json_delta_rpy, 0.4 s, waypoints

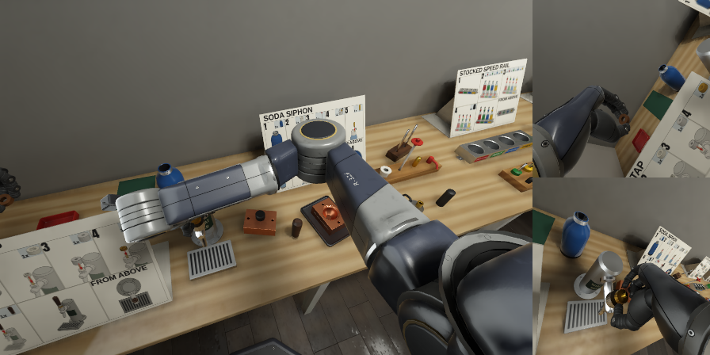R 452 52 218, 1 0 -100, 87 -50 1, 20, tips 15 22 108, 17 70 108, 6 44 64, -10 41 57, -22 42 51. L 493 364 377, 32 12 -94, -89 39 -25, 14, tips 14 -31 124, 24 -60 125, 6 -60 126, -10 -43 56, -22 -42 51. Base. Head -17 49. Camera 109 -21 727, 63 -20 -75, -30 -95 0

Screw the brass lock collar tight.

{"right": {"position": {"x": -2.0, "y": -0.7, "z": 8.4}, "rotation": {"roll": -0.1, "pitch": 0.3, "yaw": -0.1}, "grip": 0.22, "thumb": {"thumb_x": 0.9, "thumb_y": -0.2, "thumb_z": -1.0}, "index": {"index_x": -0.5, "index_y": 1.5, "index_z": 0.0}, "middle": {"middle_x": 0.0, "middle_y": -0.3, "middle_z": 8.6}, "ring": {"ring_x": 0.0, "ring_y": -0.8, "ring_z": 6.4}, "little": {"little_x": 0.2, "little_y": -1.3, "little_z": 5.8}}, "left": {"position": {"x": -0.7, "y": -0.4, "z": 0.7}, "grip": 0.00, "thumb": {"thumb_x": 3.0, "thumb_y": -11.0, "thumb_z": -3.0}, "index": {"index_x": -1.2, "index_y": 6.5, "index_z": -2.0}, "middle": {"middle_x": 0.0, "middle_y": 4.9, "middle_z": -1.9}, "ring": {"ring_x": -0.2, "ring_y": -0.3, "ring_z": -0.3}, "little": {"little_x": 0.7, "little_y": 0.8, "little_z": 0.7}}, "base": {"forward": 0.2, "left": -0.1, "turn_left": 0.0}, "head": {"pan": 0.1, "tilt": -0.1}}
